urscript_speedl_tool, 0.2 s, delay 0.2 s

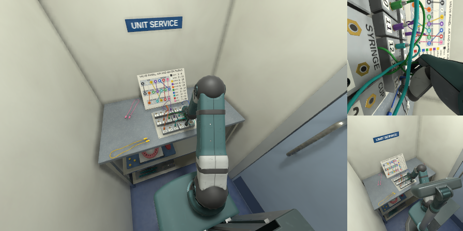R 133 699 687, 45 78 43, -62 -8 78, 1, tips 17 36 106, 18 58 109, 6 45 63. Base. Head -19 47. Camera 740, 0 73 68, 100 0 0

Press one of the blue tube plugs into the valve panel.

speedl(in_tool([-0.016, 0.002, -0.021, -0.01, 0.02, 0.00]), a=5)
rq_move(255)
set_thumb([-0.001, 0.000, 0.005])
set_index([0.000, 0.000, 0.000])
set_middle([0.000, 0.000, 0.000])
set_base([0.000, 0.000, 0.00])
set_head([0.00, 0.00])
